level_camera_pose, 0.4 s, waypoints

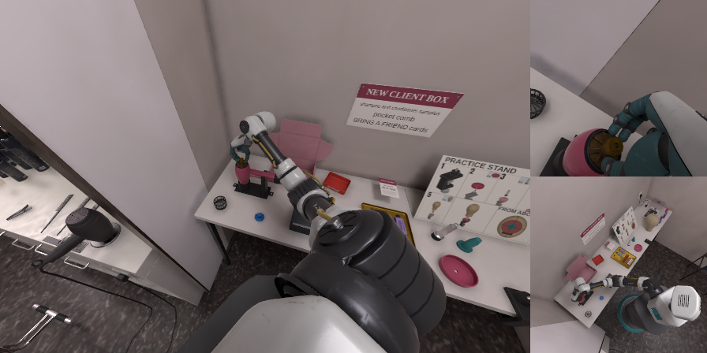R -108 533 606, 1 100 0, -93 1 36, 27, tips 15 26 125, 24 68 125, 6 67 125, -10 41 64, -21 39 58. Base. Head -45 47. Camera 738, 0 73 68, 100 0 0
R473633401501600500407501536027t500500500i500500500m500500500r500500500l500500500 B500500500 E500500

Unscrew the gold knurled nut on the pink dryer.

R473633402500600500471500596027r500499502l500500501 E501499
